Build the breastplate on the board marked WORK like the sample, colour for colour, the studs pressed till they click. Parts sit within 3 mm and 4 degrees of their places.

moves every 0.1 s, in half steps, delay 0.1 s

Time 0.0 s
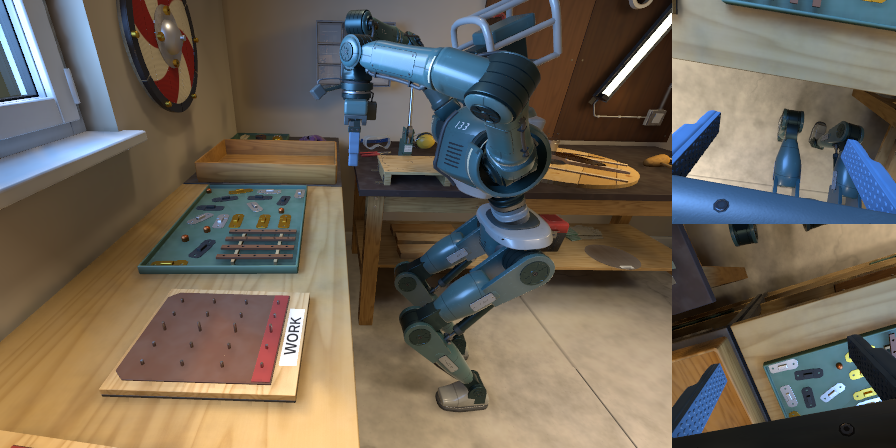C527 R514536509499600500495500400110e559495568 L511553439499600500504500600110e564511387

hold
B501501501
B503504505
B506508510
B509512515
B513516519
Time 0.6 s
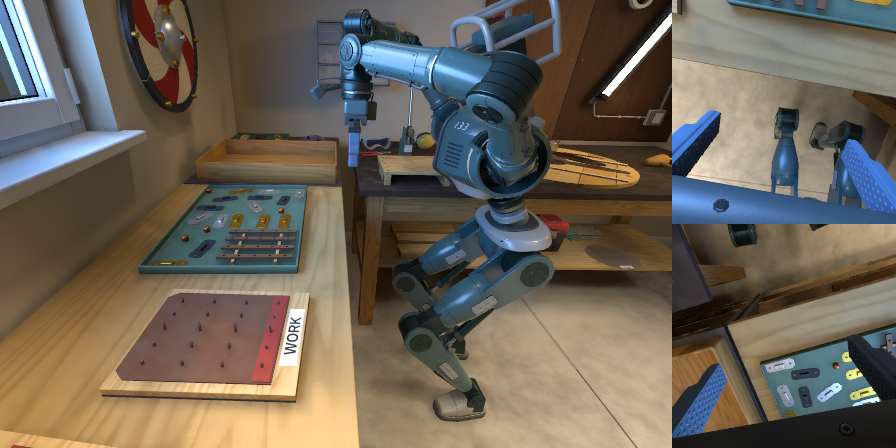C527 R513536507499600500496500400110e557495565 L511553436499600500503500600110e564511385

B516521523
B518524527
B520527532
B522530536
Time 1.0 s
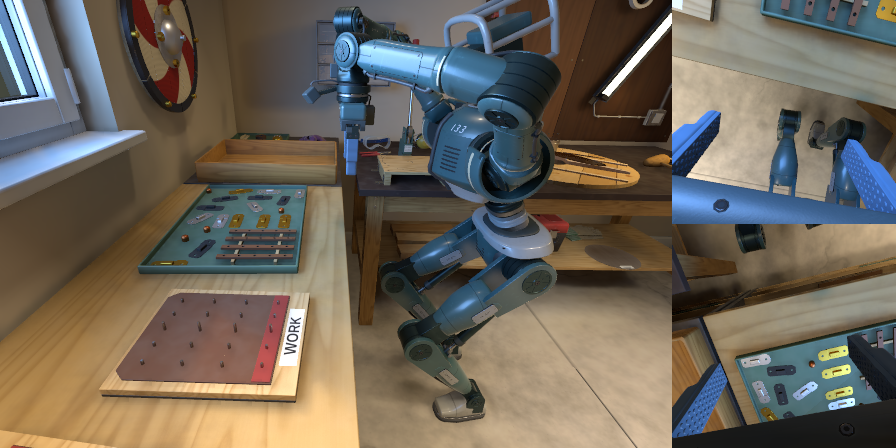C527 R506536492499600500503500400110e546495553 L508553421499600500496500600110e565511373

B524533538
B525535540
B527538543
B528539546
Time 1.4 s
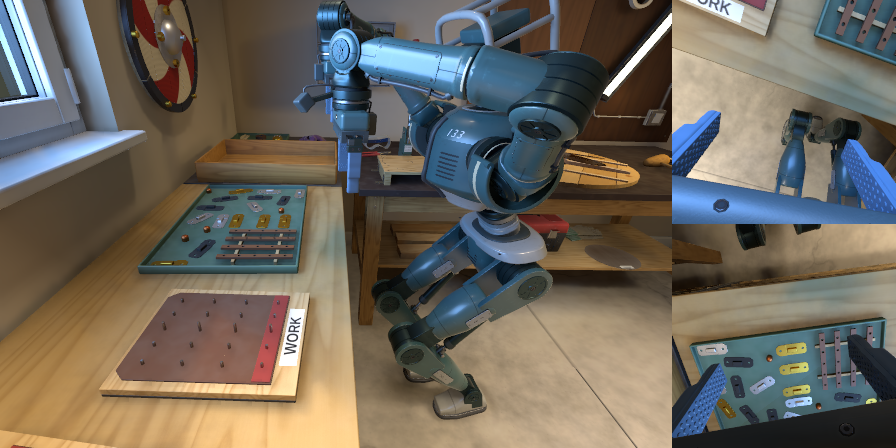C527 R495536462499600500515500401110e525495525 L507553392499600500484500599110e570511350

B529540547
B529540547
B529541547
B529541547
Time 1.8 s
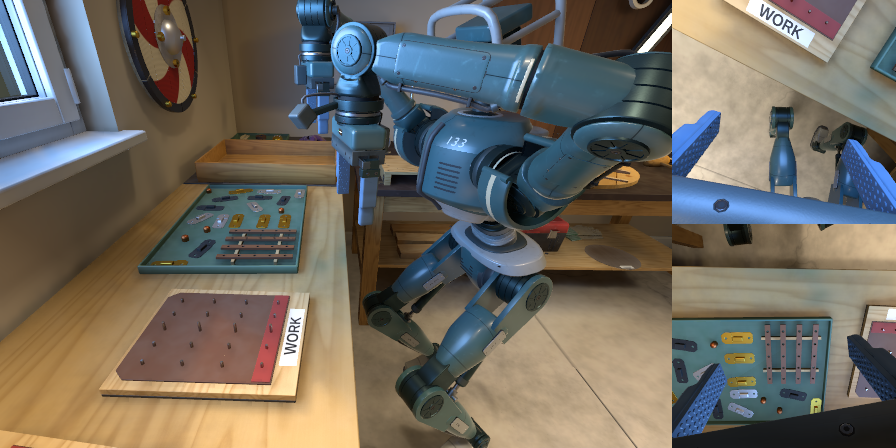C527 R489536433499600500527500404110e513495503 L509553365499600500472500596110e575511333

B528540546
B528539545
B527538543
B526536541
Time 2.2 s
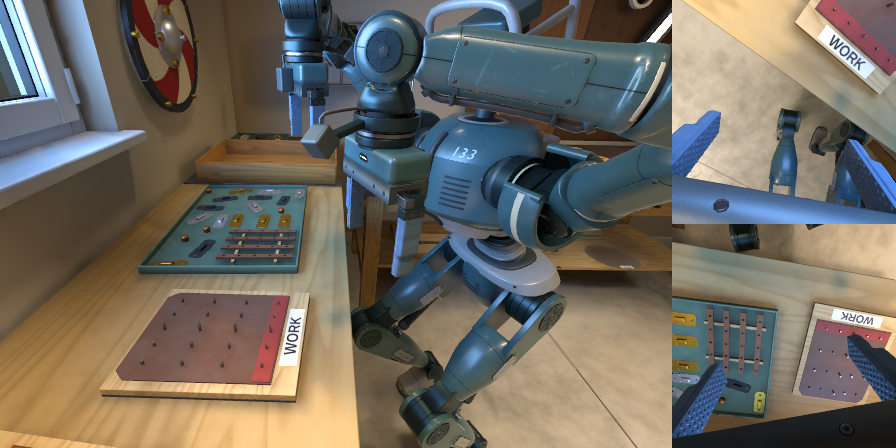C527 R486536395499600499541500409110e498495464 L516553331499600500457500591110e588511307

B524533538
B522530535
B520527532
B517523528
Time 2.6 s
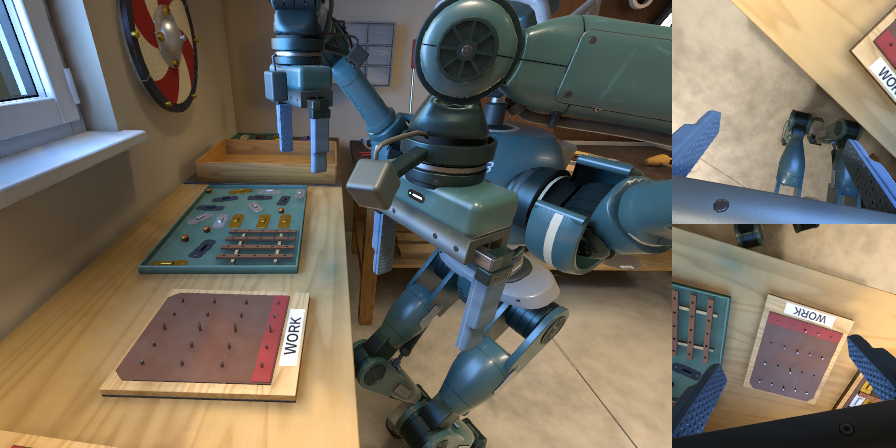C527 R488536368499600499551500414110e492495439 L524553307499600500448500585110e598511292

B515520524
B513517520
B510513515
B506508510
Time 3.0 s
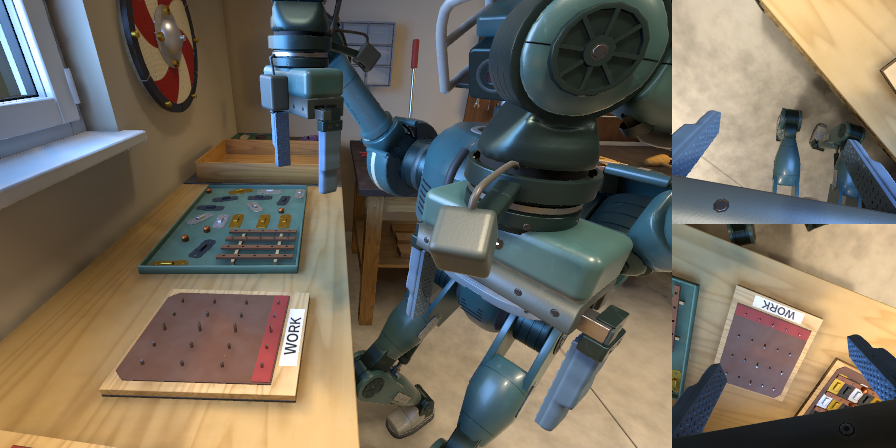C527 R490536353499600499556500417110e490495427 L530553295499600500443500582110e604511286

B503504505
hold
hold
hold
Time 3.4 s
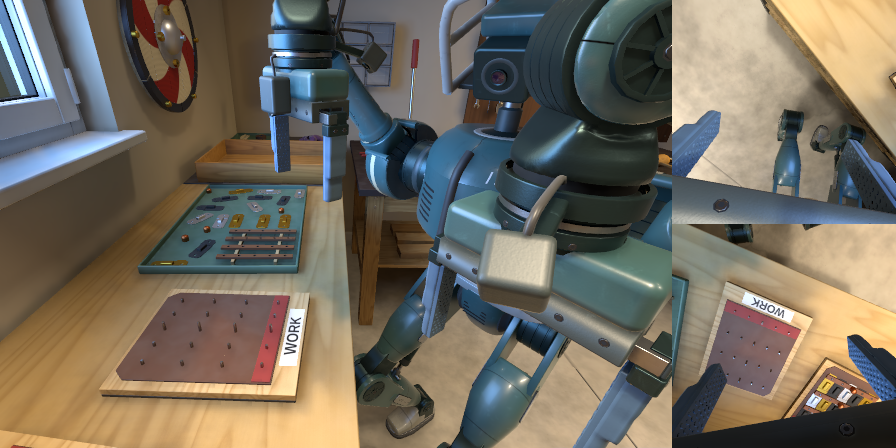C527 R491536348499600499558500419110e490495422 L532553291499600500441500581110e606511283

hold
hold
R496512516500506500460
R493524535500516500460
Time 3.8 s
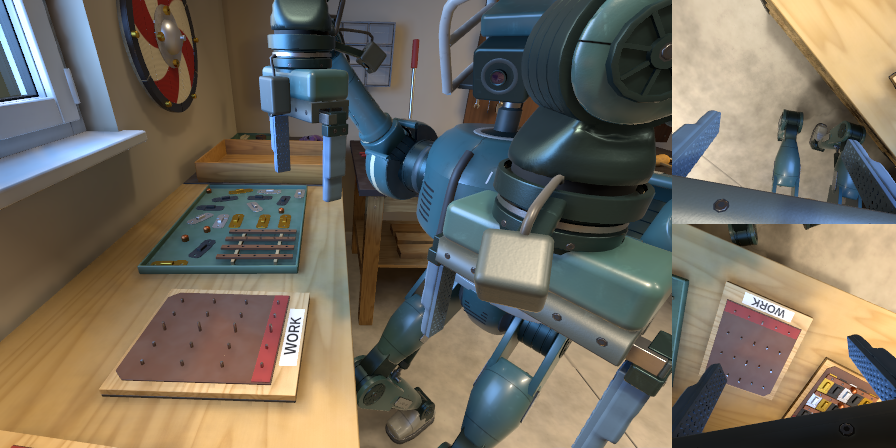C527 R491536349499600499558500418110e490495422 L532553291499600500441500581110e606511283

R489540559500526500460
R484552575500534500460
R483560585500538500460e483506588
R483562588500540500460e490508589
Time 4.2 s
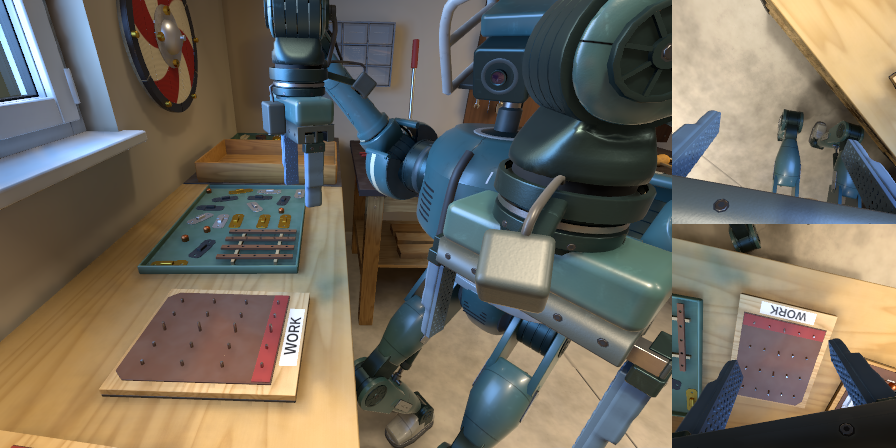C527 R487547364499600499537499407070e485497439 L532553291499600500441500581110e606511283

R483562590501540499460e490516589
R483562590501540499460e480534588
R482562589501540499467e473550586
R482564589500540500500e470564586
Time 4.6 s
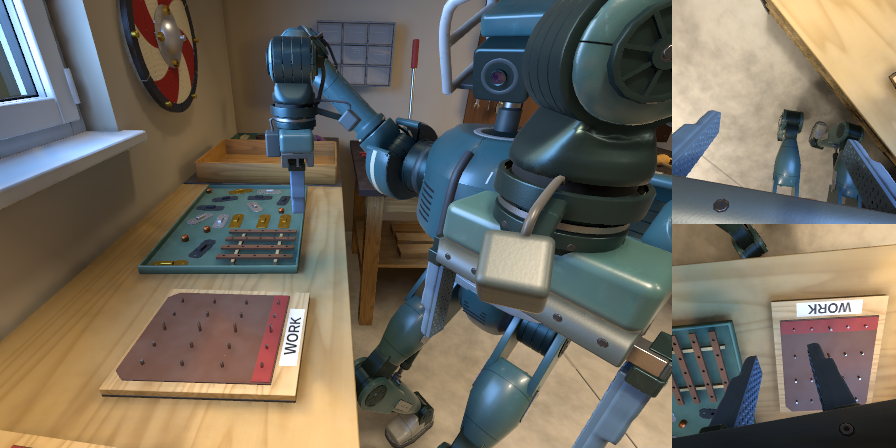C527 R484560383500600499508499400034e481503458 L532553291499600500441500581110e606511283

R482564589501540501500e479568586
R484562589503538500500e484578586
R483560588501538499500e493584586
R482560589500540500500e501596589
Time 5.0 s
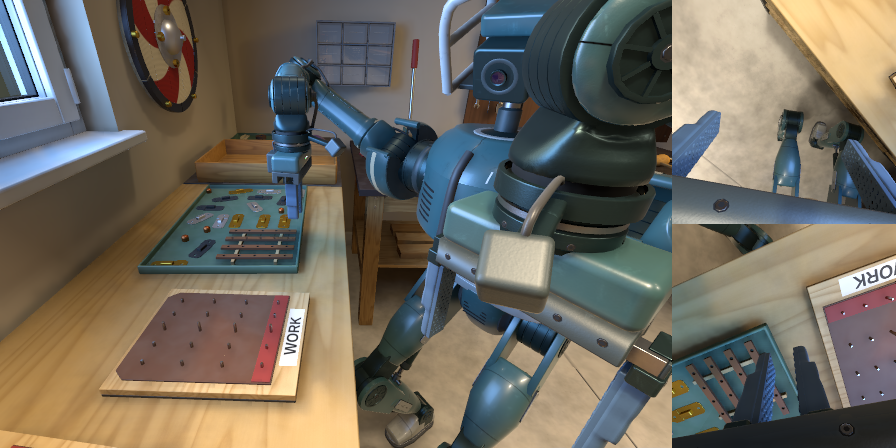C527 R480572399500600500483500401019e478515472 L532553291499600500441500581110e606511283

R482560592501540501500e514600588
R482554592501540501500e530600586
R482548595501538499500e542608582
R479540598501538499500
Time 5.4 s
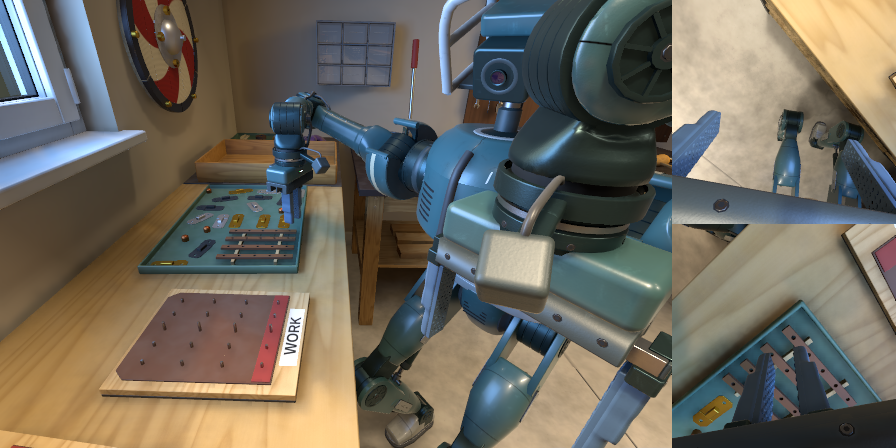C527 R476584418499600499455499411019e480536491 L532553291499600500441500581110e606511283

R477534602501540501500
R477526602501540501500e575606555
R477518605501538501500e582578545
R476512609503538500500e583552538
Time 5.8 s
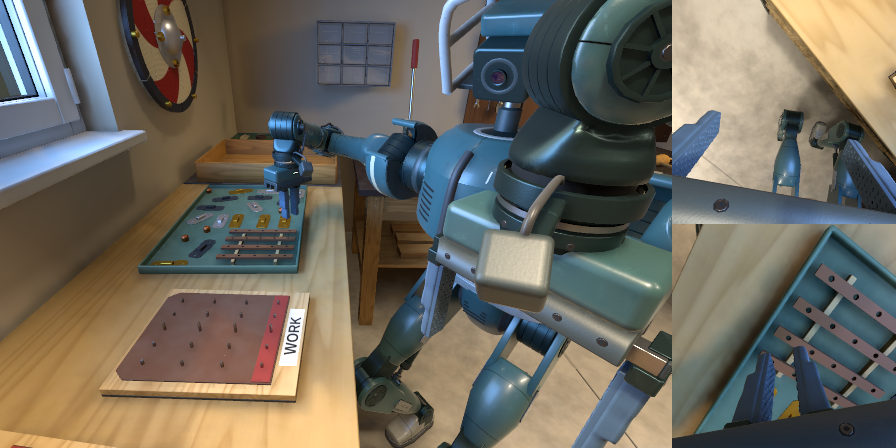C527 R472592440500600499431499428019e494561505 L532553291499600500441500581110e606511283

R474506610503540500500e583530535
R474502607500540500500e576508528
R476498609500540500500e576490528
R476498609500538500500e568476523
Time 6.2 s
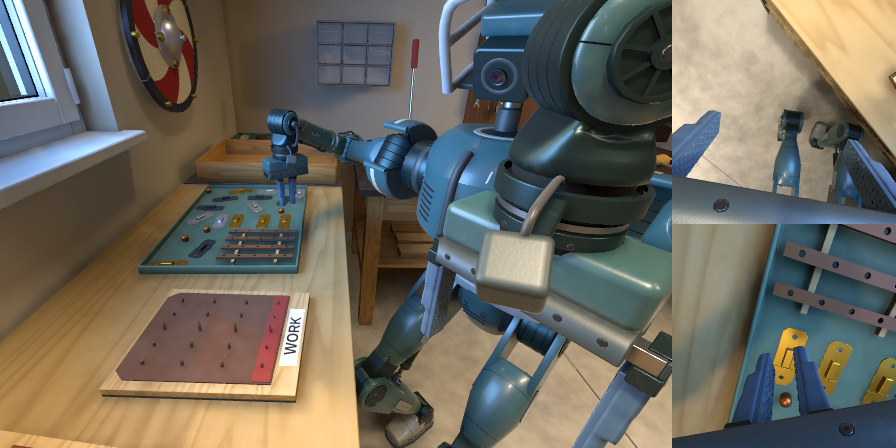C527 R467593463500600499413500451019e512568513 L532554291499600500441500581110e606511283

R474498607501538501500e557466517
R473500609501540501500e551456514
R474506607500540500500e545448511
R476514603500538500500e537442509
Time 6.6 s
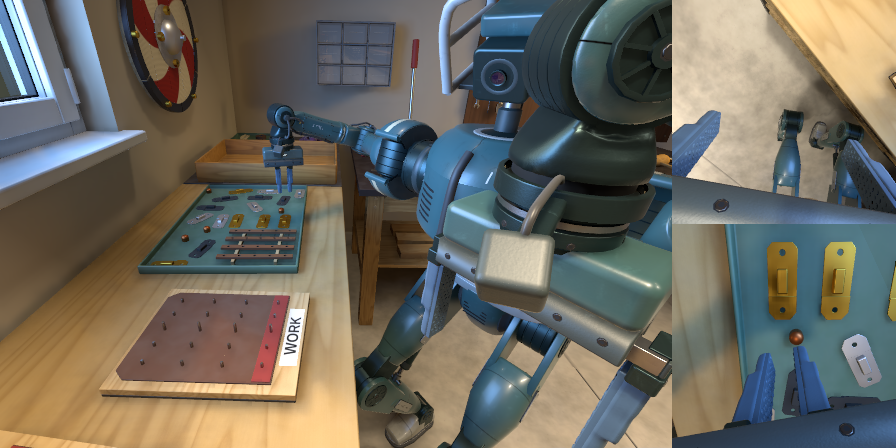C527 R462593486500600500402500478019e525562517 L532553291499600500441500581110e606511283

R477526596501536501500e528446503
R480536582501534501500e516466501
R487544555501528501500
R493542527500520500500
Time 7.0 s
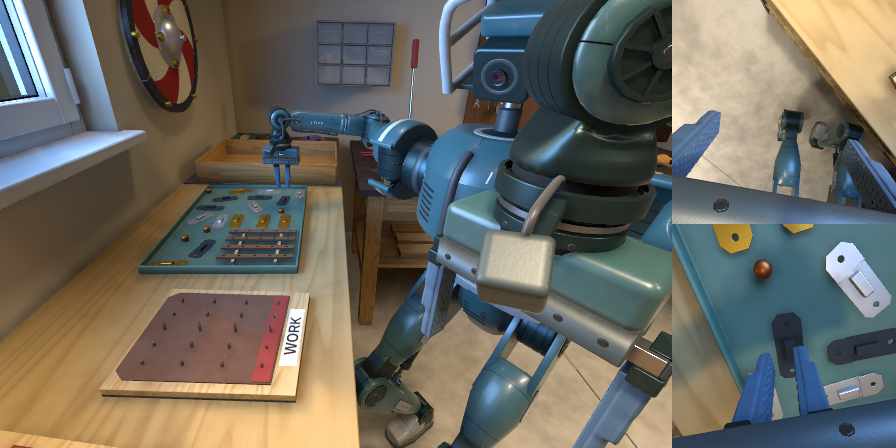C527 R458599505500600500400500504019e531552518 L532553291499600500441500581110e606511283

R497526508500510500500
hold
hold
hold
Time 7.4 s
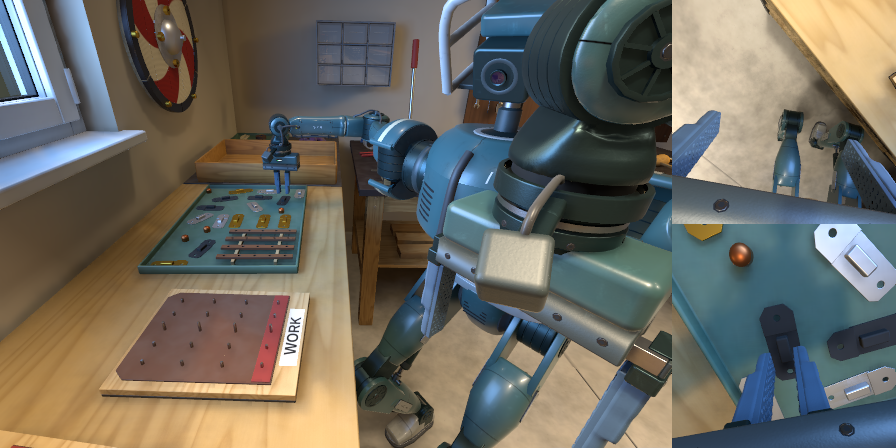C527 R458604507500600500401500511019e531552518 L532553291499600499441500581110e606511283

R499506499
R499516499
R500524500500502500500
R500526500
R500520500
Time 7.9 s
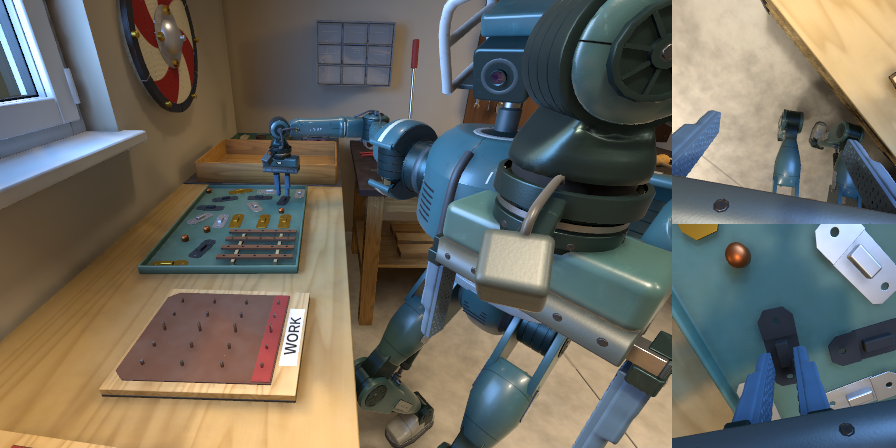C527 R458607507500600500401500511019e531552518 L532553291499600500441500581110e606511283

R500512500
R500506500
R500504500
hold
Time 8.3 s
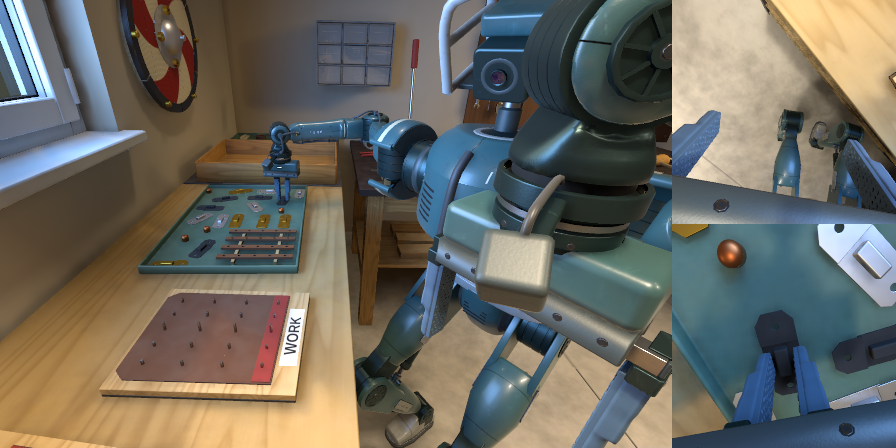C527 R457610507500600500401500512019e531552518 L532553291499600500441500581110e606511283

hold
R500500500500500500481
hold
hold
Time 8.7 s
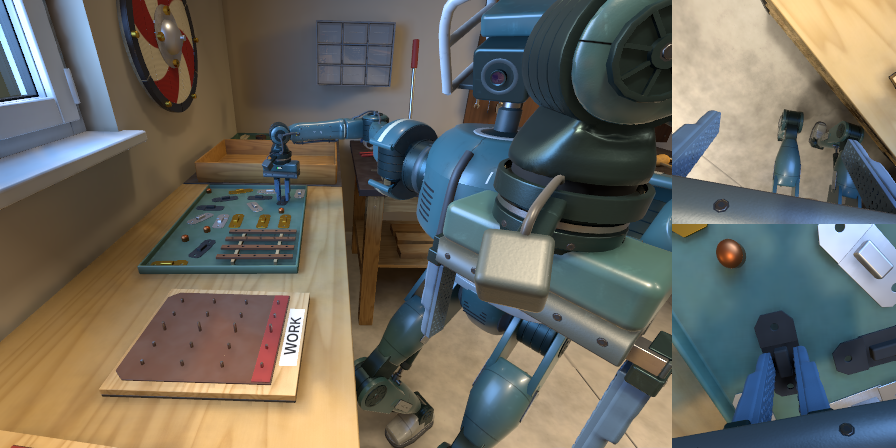C527 R457610507500600500401500512014e531552518 L532553291499600499441500581110e606511283

hold
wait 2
R500492500
R500480500
R500468500e500502500
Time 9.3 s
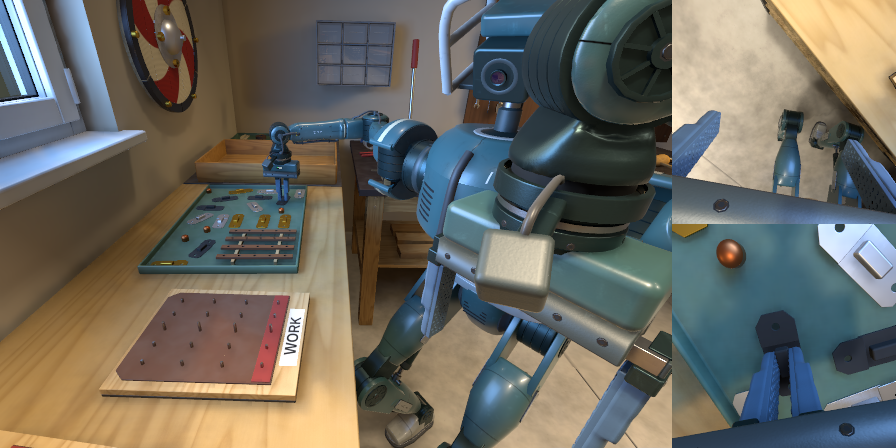C527 R457610507500600500401500512011e531552518 L532553291499600499441500581110e606511283

R500458497500498500500e500502500
R500446483500488500500e500498500
R503440463500476500500e490492499
R506448432500468500500e484496499
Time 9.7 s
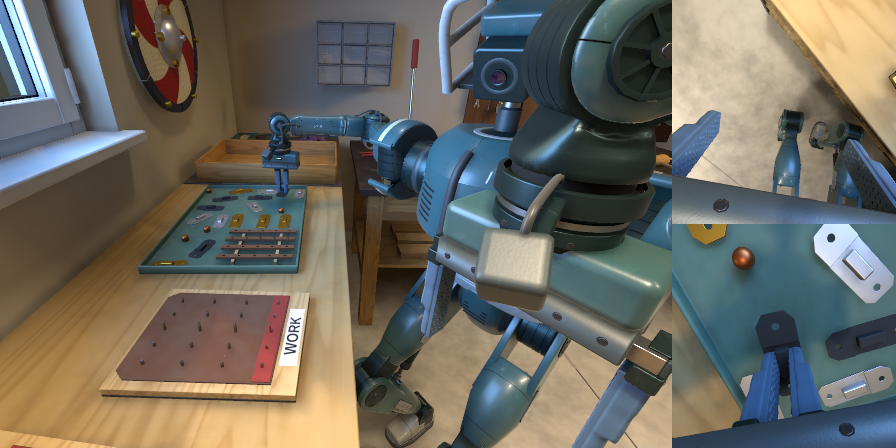C527 R458601506500600500400500508011e531552518 L532553291499600499441500581110e606511283

R507464408500464500500e475498497
R506480395500462500500e465500496
R507490391499462499500e458502494
R509496390499462499500e449504491
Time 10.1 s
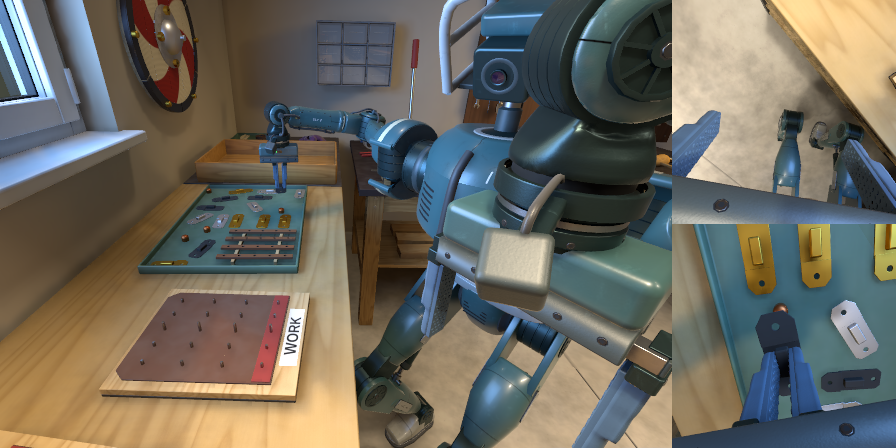C527 R459592485499600500402500479011e524551517 L532553291499600499441500581110e606511283

R507500391499464499500e438504486
R507500391499464499500
R507500391500462500500
R507500391500462500500
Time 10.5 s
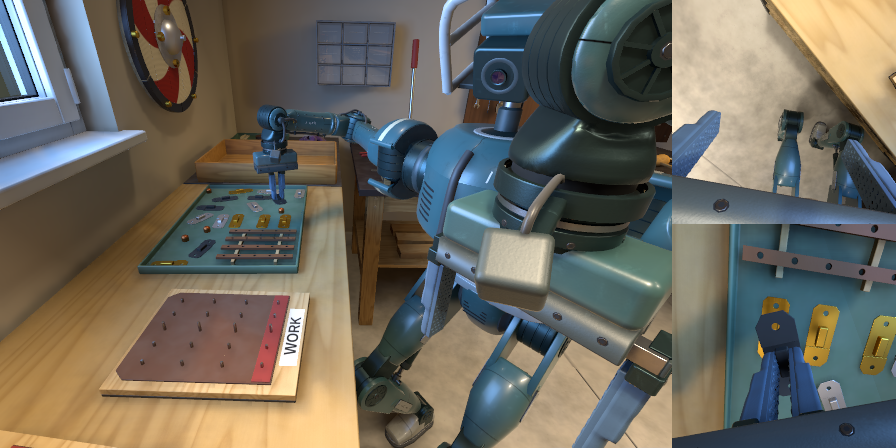C527 R460592465500600500410500457011e514552515 L532553291499600499441500581110e606511283

R507500391499464499500
R507502391499464499500
R507500391499462501500
R507500391499462501500
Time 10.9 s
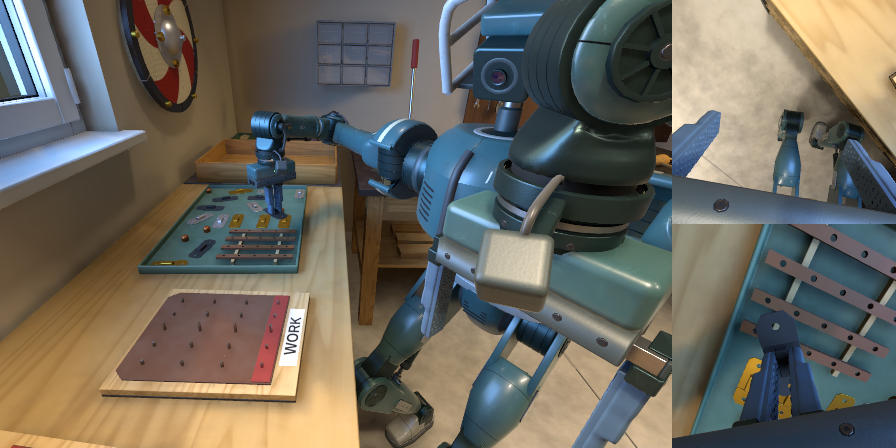C527 R462592442500600501425501434011e495552506 L532553291499600499441500581110e606511283

R507500391499462499500
R506500393499464499500
R507500391499462501500e424502407
R507500391499462501500e432500401
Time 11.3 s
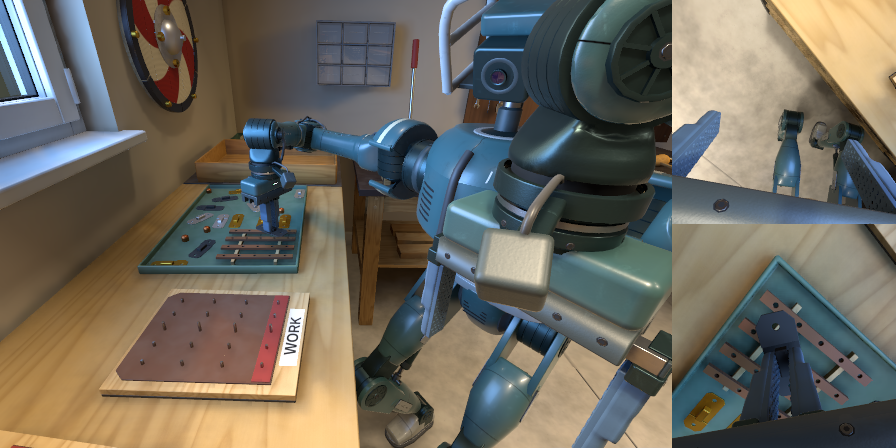C527 R463592416500600500449501414011e473554485 L532553291499600499441500581110e606511283

R507500391499462501500e442500400
R506502393500464500500e451502394
R506504393500464500500e461502392
R506508398499466499500e470500402
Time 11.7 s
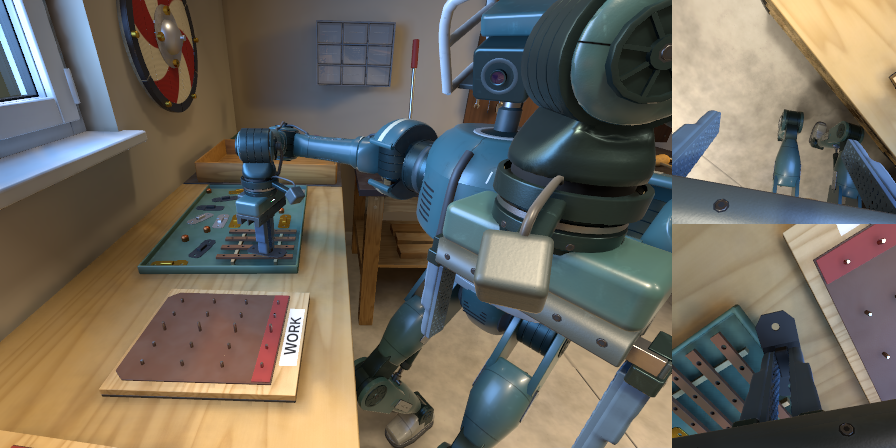C527 R465592392500600501474501403011e462554462 L532553291499600499441500581110e606511283

R506514407497468500500e482502411
R504518431499474501500e489506438
R503522458499482501500e496510462
R501514482
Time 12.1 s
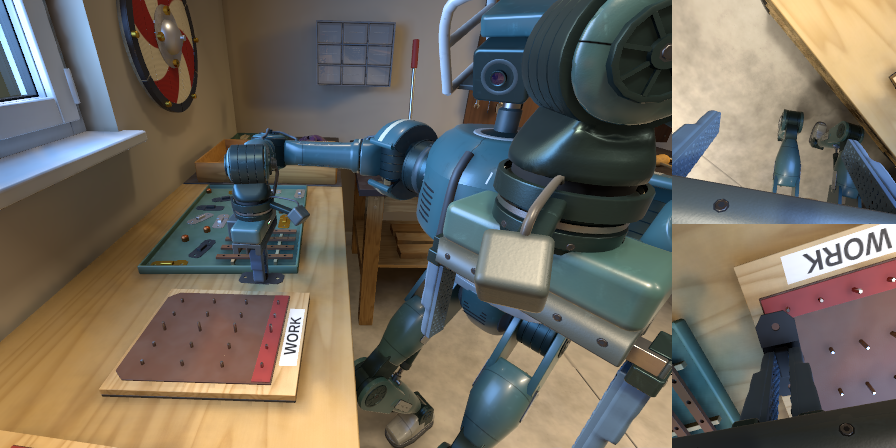C527 R466595375500600501495501400011e460555447 L532554291499600500441500581110e606511283

R500506494
R500500500500500500500
hold
R500500500
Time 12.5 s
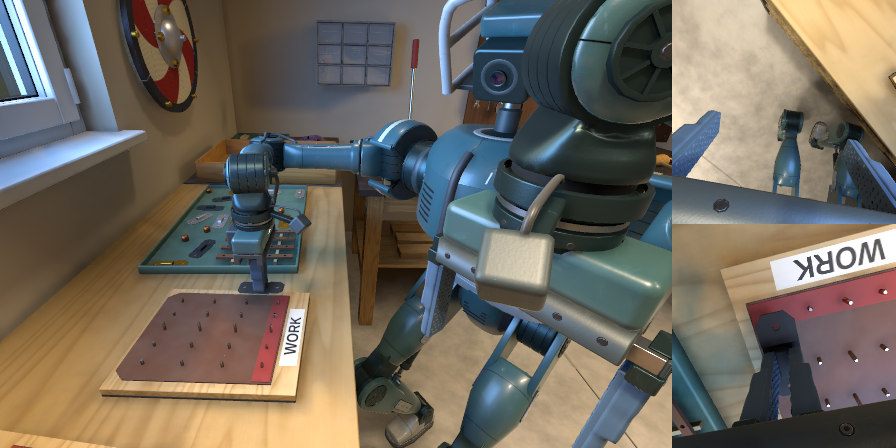C527 R466597374500600500497500400011e460556447 L532553291499600499441500581110e606511283

R499512501
R497524503
R497530503
R499528501
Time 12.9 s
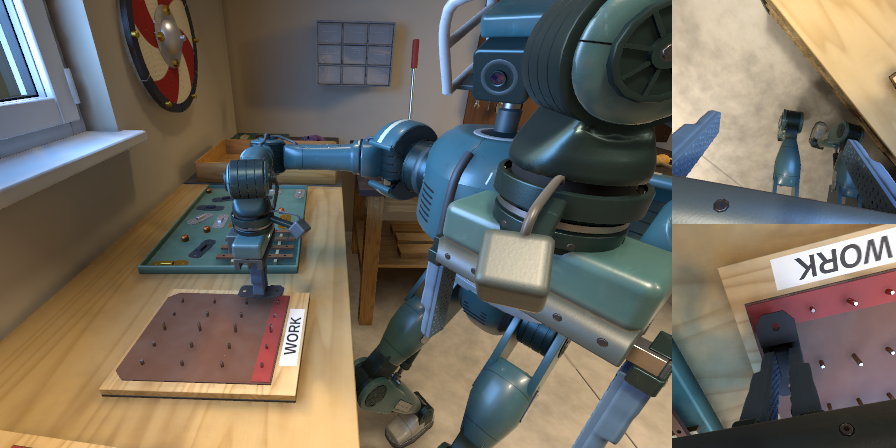C527 R466600374500600500497500400011e460557447 L532553291499600500441500581110e606511283

R499518501
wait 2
R500500500
hold
R501502501
R501506501499498499500
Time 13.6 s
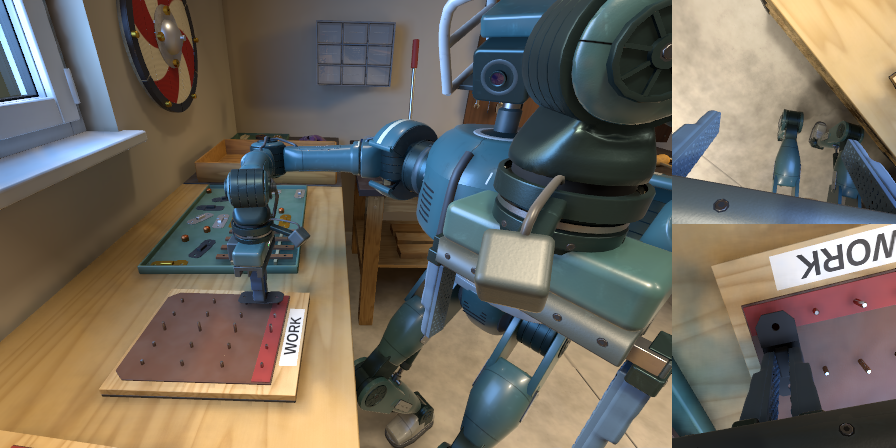C527 R465603374500600500497500400011e460558448 L532553291499600500441500581110e606511283

R500510500
R500512500500500500500
R501514499
R500516500
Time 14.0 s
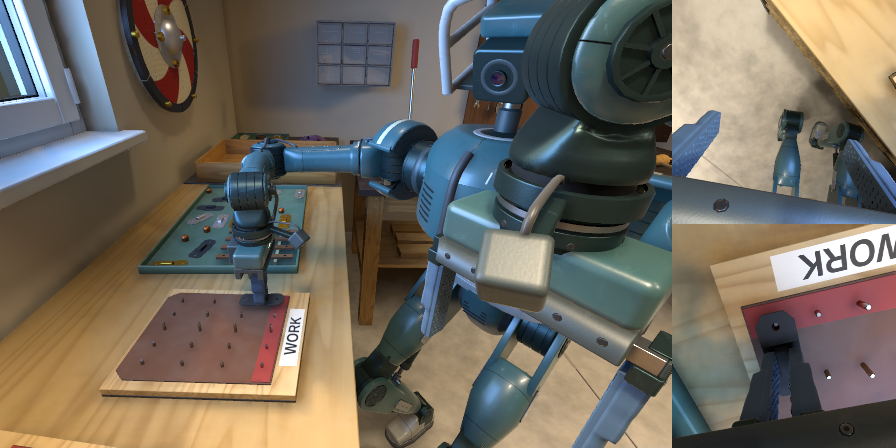C527 R466605374500600500498500400011e460559448 L532553291499600499441500581110e606511283

R500510500
R500504500
R500502500
hold
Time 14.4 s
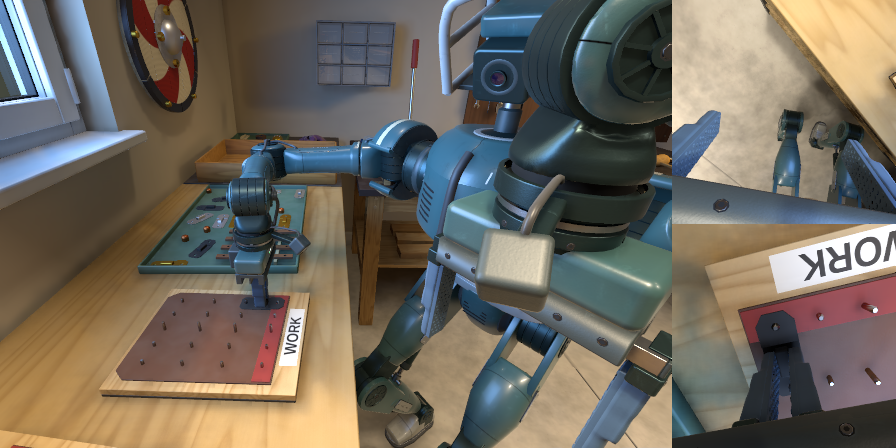C527 R466607374500600500498500400011e460560448 L532553291499600499441500581110e606511283

hold
R500502500500500500510
R500502500500500500508
hold
hold
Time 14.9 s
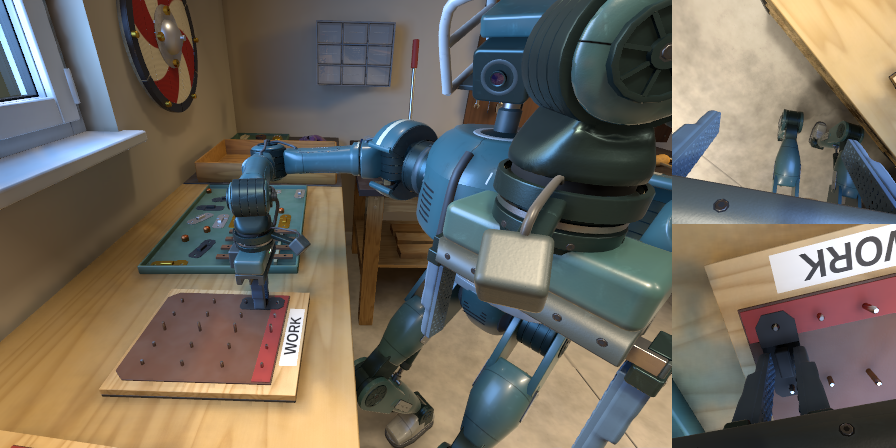C527 R466607374500600500498500400019e460560448 L532553291499600500441500581110e606511283

R500496500
R500486500
R500474500
R500464500
R500456514500506500500
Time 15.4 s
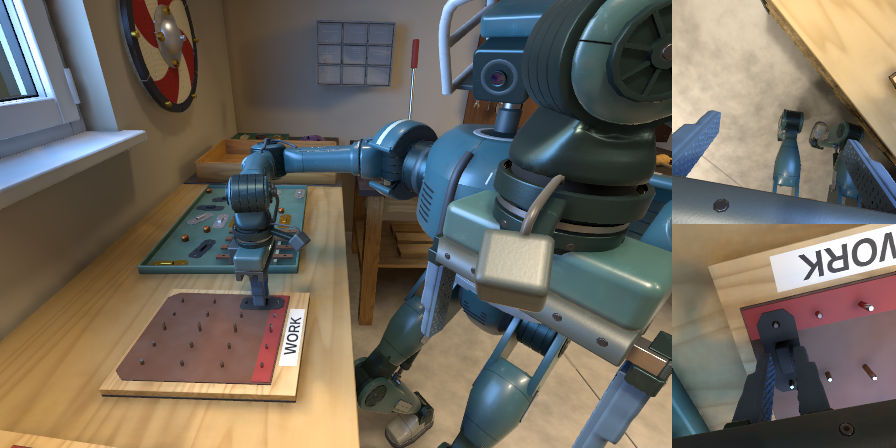C527 R466603374500600500498500400019e460558448 L532553291499600500441500581110e606511283

R501452538500516500500
R501456569500524500500
R503472593501530499500
R503484607501532499500
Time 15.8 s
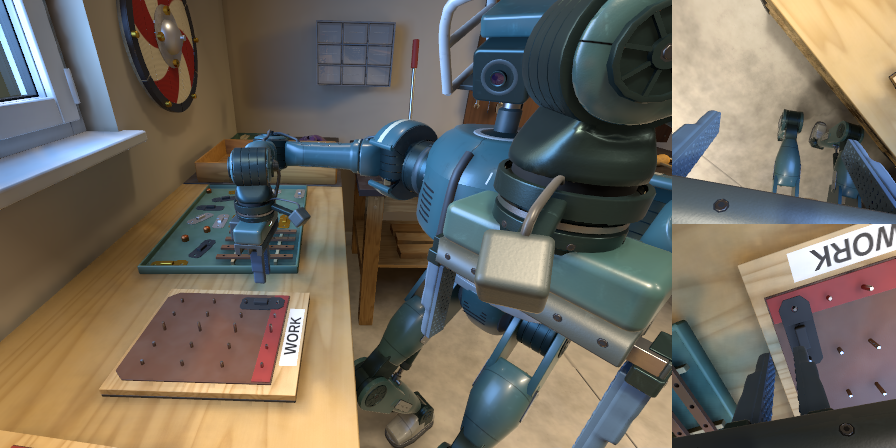C527 R466594384500600500485500401019e462555460 L532553291499600500441500581110e606511283

R503494613501532499500
R504498615500532500500
R504500615500532500500
R503500613501532499500
